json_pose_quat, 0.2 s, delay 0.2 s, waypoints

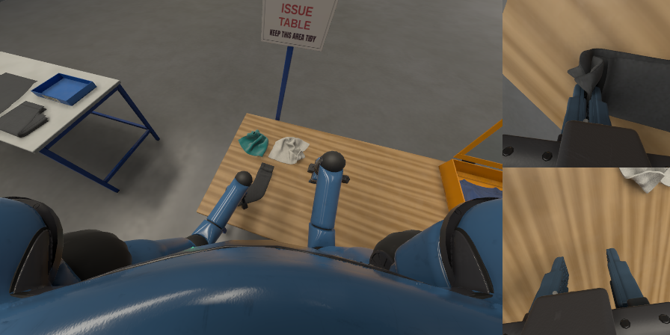R 449 -287 211, 27 -9 -96, 91 -31 28, 48. L 395 104 39, -7 32 -95, 18 -93 -33, 7. Base. Head 0 60. Camera 97 0 898, 50 0 -87, 0 -100 0
{"right": {"position": [0.449, -0.287, 0.211], "rotation": [0.116, 0.806, 0.574, 0.083], "gripper": 0.048}, "left": {"position": [0.395, 0.104, 0.039], "rotation": [0.164, -0.982, -0.095, 0.018], "gripper": 0.007}, "base": [0.000, 0.000, 0.000], "head": [0.001, 1.048]}

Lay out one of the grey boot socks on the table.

{"right": {"rotation": [0.115, 0.807, 0.574, 0.081]}, "left": {"position": [0.398, 0.091, 0.042], "rotation": [0.257, -0.962, -0.093, 0.025]}, "head": [0.003, 1.046]}
